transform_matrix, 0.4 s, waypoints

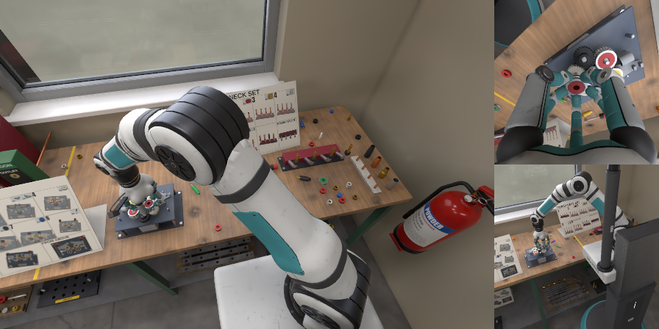R 459 413 987, 3 -1 -100, 100 5 3, 31, tips 0 -24 146, 22 -7 146, 14 19 146, -14 19 146, -22 -7 146. Base. Camera 15 173 1701, 59 -14 -80, -23 -97 0
matrix: -0.049 0.998 0.029 0.459 0.999 0.050 -0.009 0.413 -0.010 0.029 -1.000 0.987; gripper: 0.031; thumb: 0.000 -0.024 0.146; index: 0.022 -0.007 0.146; middle: 0.014 0.019 0.146; ring: -0.014 0.019 0.146; little: -0.022 -0.007 0.146
base: 0.000 0.000 0.000

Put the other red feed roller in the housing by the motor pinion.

matrix: -0.050 0.998 0.029 0.458 0.999 0.050 -0.006 0.413 -0.008 0.029 -1.000 0.985; gripper: 0.016; thumb: 0.000 -0.012 0.140; index: 0.005 -0.001 0.137; middle: 0.002 0.005 0.137; ring: -0.002 0.004 0.136; little: -0.004 -0.002 0.136
